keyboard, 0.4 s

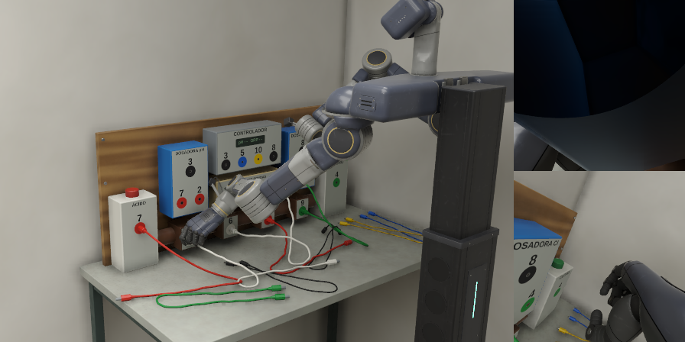R 246 471 2011, 14 83 53, 59 -50 63, 13, tips 17 27 106, 17 67 107, 6 43 74, -10 40 66, -21 39 59. L -197 730 1816, -30 93 22, 71 6 70, 1, tips 12 -37 104, 18 -60 108, 7 -45 63, -10 -43 56, -22 -42 50. Base. Camera 769, 0 26 97, 100 -1 0

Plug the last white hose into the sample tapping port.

L> d9 r9 s13 z6 thumb -3 13 5 index -2 -14 4 B 1 0 -0.1
